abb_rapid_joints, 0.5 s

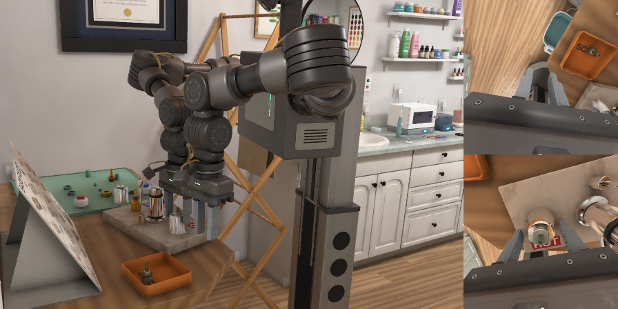R joints 95 -13 -111 99 -68 2 -4, 388 66 77, 0 0 -100, 43 -90 0, 65. L joints 118 57 -126 129 -72 5 3, 402 375 164, 0 0 -100, 43 -90 0, 28. Torso joints 784. Base. Camera 663 1221 550, -34 -91 -24, -94 34 3
T_ROB_R: MoveAbsJ [95.2,-13.1,-110.9,98.7,-67.6,1.9,-4.3], vmax, fine, tool0;
T_ROB_R: g_MoveTo 64.8;
T_ROB_L: MoveAbsJ [118.2,56.8,-125.8,128.8,-71.6,4.6,3.3], vmax, fine, tool0;
T_ROB_L: g_MoveTo 27.9;
Set_torso [783.8];
Set_base [0.0,0.0,0.0];

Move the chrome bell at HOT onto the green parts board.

T_ROB_R: MoveAbsJ [94.5,-13.2,-111.5,98.3,-67.2,1.2,-4.6], vmax, fine, tool0;
T_ROB_R: g_MoveTo 36.8;
